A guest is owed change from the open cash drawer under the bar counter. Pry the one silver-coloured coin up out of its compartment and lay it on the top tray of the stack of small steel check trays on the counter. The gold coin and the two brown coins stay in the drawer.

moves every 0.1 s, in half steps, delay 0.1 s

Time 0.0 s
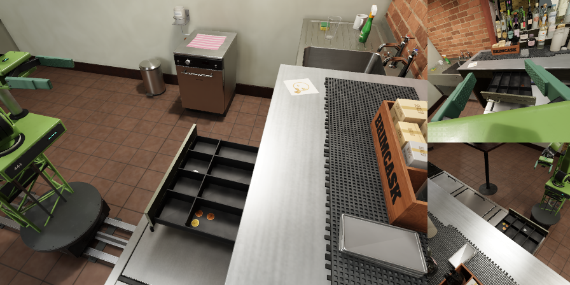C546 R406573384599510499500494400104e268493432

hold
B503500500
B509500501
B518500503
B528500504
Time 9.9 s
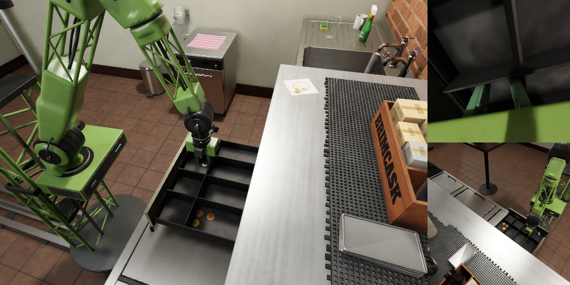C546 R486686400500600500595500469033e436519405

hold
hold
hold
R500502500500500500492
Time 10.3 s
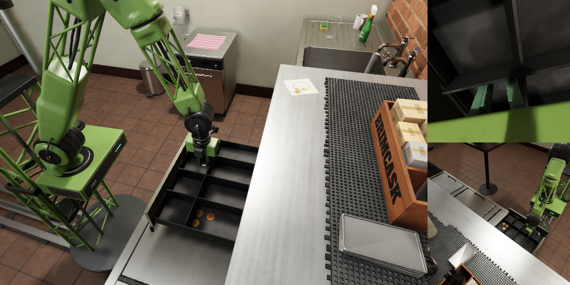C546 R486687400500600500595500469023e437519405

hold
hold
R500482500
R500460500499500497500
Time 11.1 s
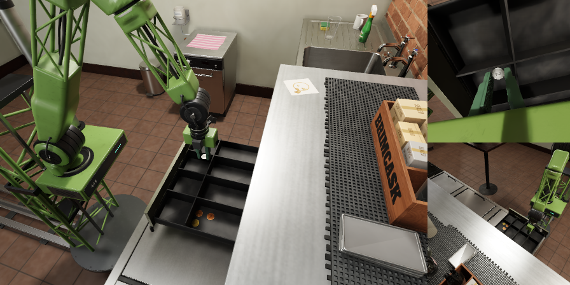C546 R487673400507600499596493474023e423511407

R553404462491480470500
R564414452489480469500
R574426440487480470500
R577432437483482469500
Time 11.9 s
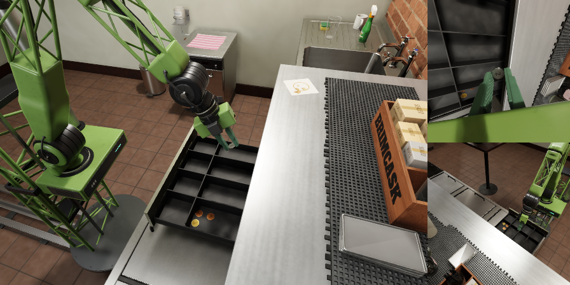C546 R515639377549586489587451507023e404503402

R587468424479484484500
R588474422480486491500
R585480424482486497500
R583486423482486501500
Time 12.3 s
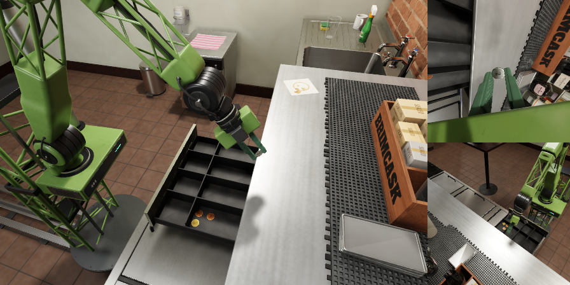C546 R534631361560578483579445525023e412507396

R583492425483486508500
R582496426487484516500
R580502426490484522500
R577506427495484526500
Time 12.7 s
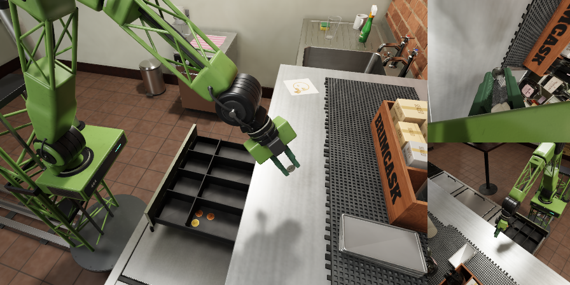C546 R552629344557580481579454541023e425515388

R578512429496484529500
R575516428497482532500
R571520432500482530500
R566524439503484528500
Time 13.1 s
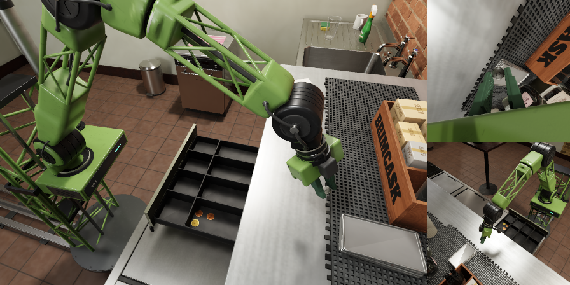C546 R569631328540590485581473552023e444529377

R558528447504484526500
R552530450503486523500
R548532455504486521500
R539534465506484522500
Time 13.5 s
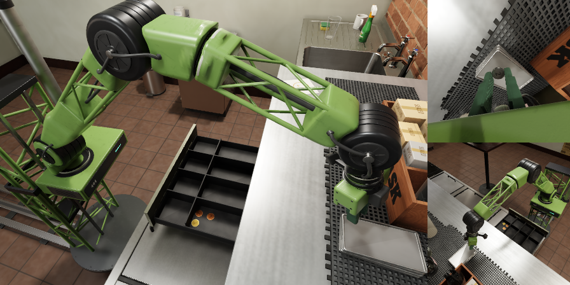C546 R582636316522597491578488561023e464550365

R531536470507484525500
R522532479508484523500
R517528486507486518500
R508516492503492512500
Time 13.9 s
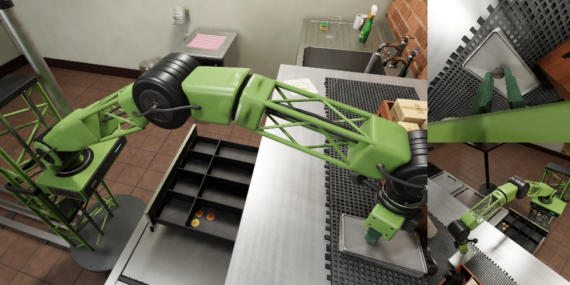C546 R589643309506600498571498570023e479574357

hold
hold
hold
hold
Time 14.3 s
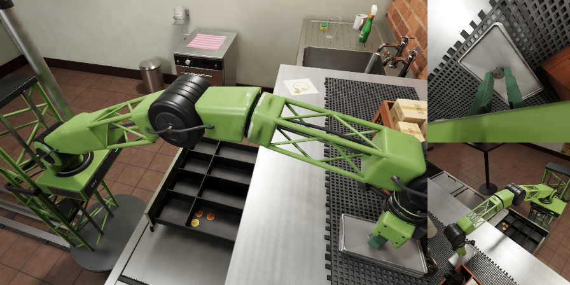C546 R590645308500600499569500573023e484582355

R500504500
R500506500
R500508500
R500508500
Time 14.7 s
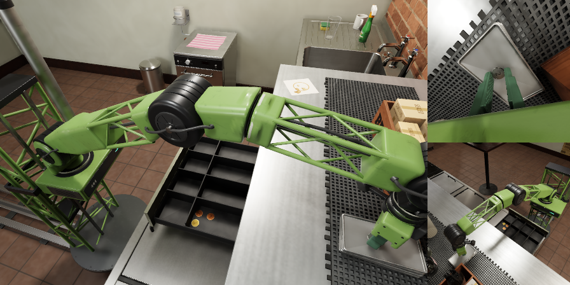C546 R590646308500600499569500573023e484582355

R500506500
R500508500
R500508500
R500508500
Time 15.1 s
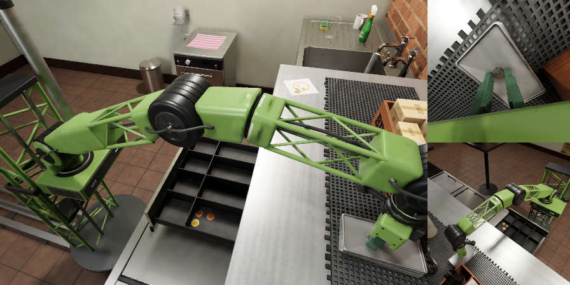C546 R590648308500600499569500572023e484582355

R500512500
R500500500
hold
hold
hold
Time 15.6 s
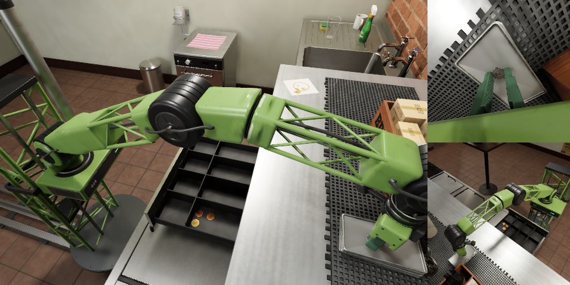C546 R590648308500600499569500572023e484582355

hold
hold
R500498500
R500496500
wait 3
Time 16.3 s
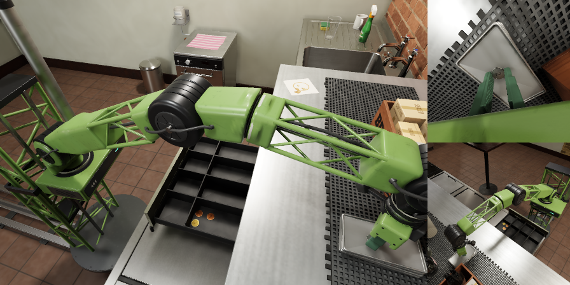C546 R590647308500600499569500572023e484582355

R500500500502500501510
R500500500502500501508
hold
hold
R500492500
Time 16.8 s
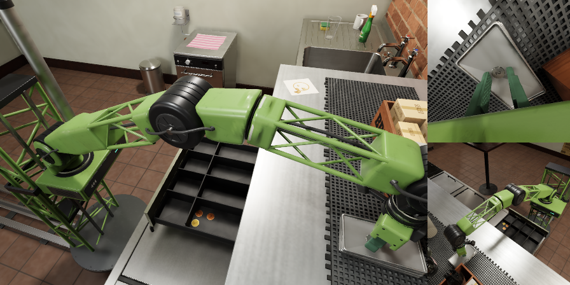C546 R590647308500600500569500573031e484583354

R500478500
R497458501498500495500
R495438502493500486500
R485428504492500479500
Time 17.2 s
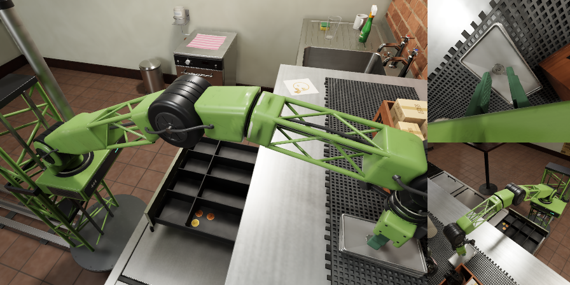C546 R590643308501600500569499573031e483581355

R475438509490500478500
R465448511490500478500
R461448516492500479500
R452452516491500476500
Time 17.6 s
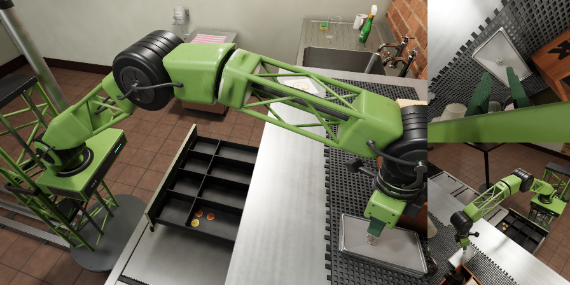C546 R585629310517598492568494573031e469557361

R446462518491500476500
R440462522490500474500
R441466520487500470500
R446472518486500472500
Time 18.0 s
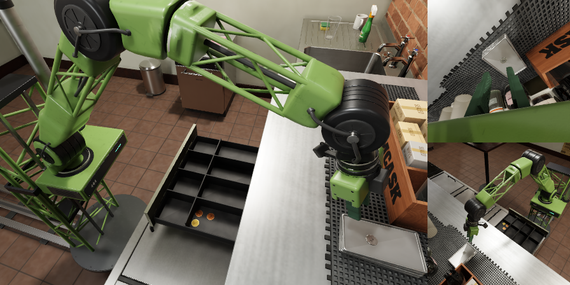C546 R574620314535592485566487574031e449535369

R459480515489500476500
R477492508494500484500
hold
hold
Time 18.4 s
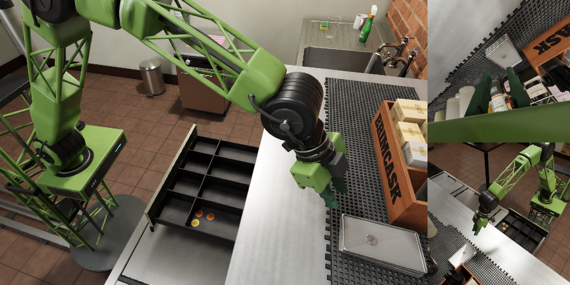C546 R564616317551583478563481575031e434522375

hold
hold
hold
R500500500
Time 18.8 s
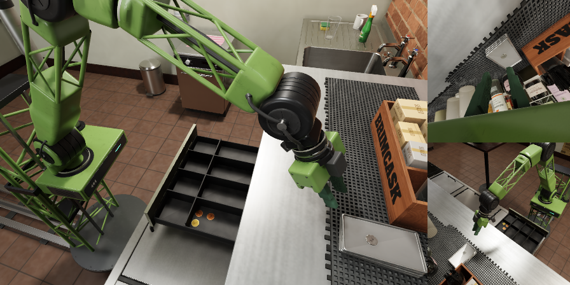C546 R564616317551583478563481575031e433522375

hold
hold
hold
hold
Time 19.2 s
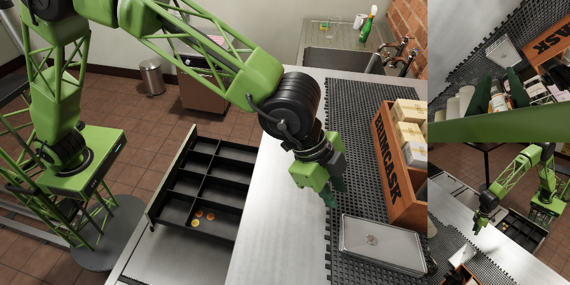C546 R564616317551583478563481575031e433522375

hold
hold
hold
hold
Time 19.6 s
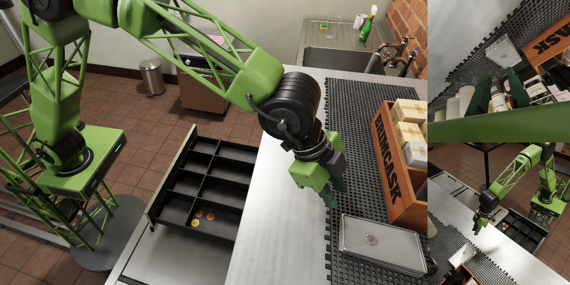C546 R564616317551583478563481575031e433522375

done
